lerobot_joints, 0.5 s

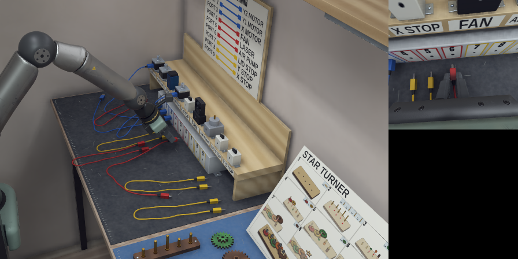R joints 79 33 0 101 -17 12 22, 149 -643 39, 5 -57 -82, -100 -8 0, 12. Torso joints 434. Camera -1267 -195 1025, 79 -30 -54, -33 -94 4
{"j1.pos": 79.1, "j2.pos": 32.8, "j3.pos": -0.1, "j4.pos": 100.7, "j5.pos": -17.2, "j6.pos": 12.2, "j7.pos": 21.9, "grip.pos": 10, "t1.pos": 434.2}

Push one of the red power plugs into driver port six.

{"j1.pos": 80.9, "j2.pos": 35.2, "j3.pos": 1.7, "j4.pos": 95.7, "j5.pos": -16.6, "j6.pos": 14.7, "j7.pos": 20.3, "grip.pos": 0, "t1.pos": 434.2}
